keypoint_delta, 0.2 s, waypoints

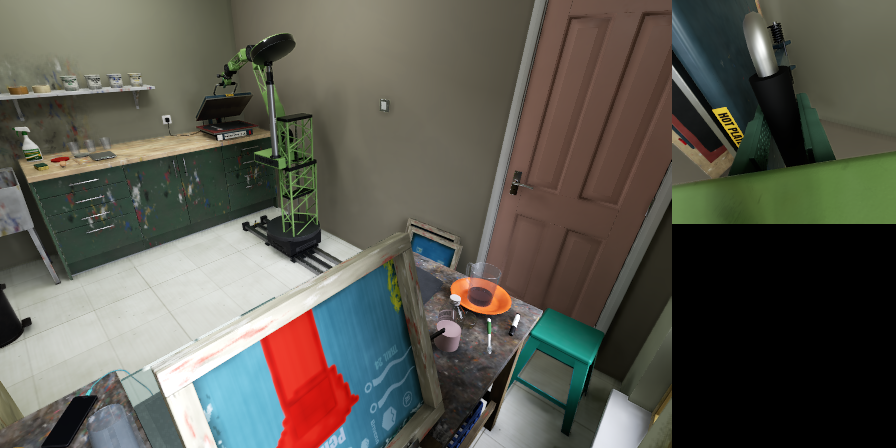R -1086 340 3551, -53 64 56, -44 -77 46, 29. Base. Camera 1736, 0 46 89, 100 0 0

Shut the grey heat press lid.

R526553473482472518500495500 B500500500
